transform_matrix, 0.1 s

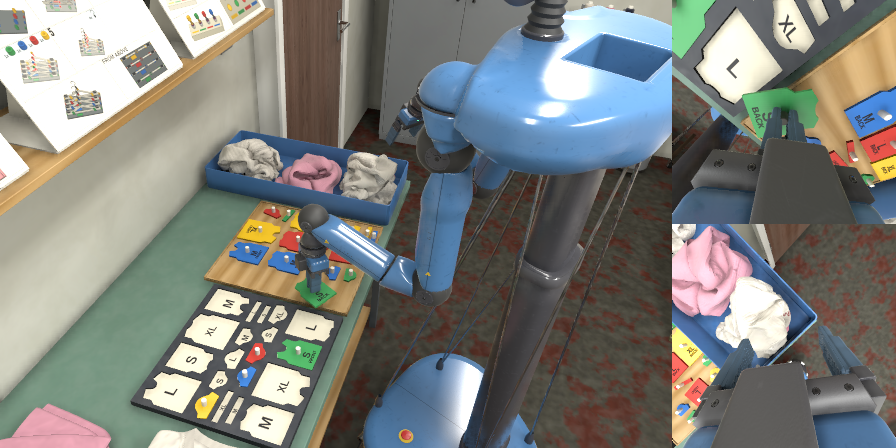R 517 -308 227, 41 -9 -91, -21 -98 0, 94. L 361 287 74, 0 -1 -100, 91 -42 0, 11. Base. Camera -355 1058 1105, 51 -60 -62, -75 -66 2
right matrix: 0.886 -0.207 0.414 0.517 -0.188 -0.978 -0.086 -0.308 0.423 -0.002 -0.906 0.227; gripper: 0.094
left matrix: 0.421 0.907 0.001 0.361 0.907 -0.421 -0.006 0.287 -0.005 0.003 -1.000 0.074; gripper: 0.011
base: 0.000 0.000 0.000

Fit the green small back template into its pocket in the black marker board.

right matrix: 0.887 -0.207 0.414 0.517 -0.188 -0.978 -0.087 -0.308 0.423 -0.001 -0.906 0.227
left matrix: 0.697 0.717 0.000 0.373 0.717 -0.697 0.004 0.330 0.003 -0.003 -1.000 0.074; gripper: 0.000
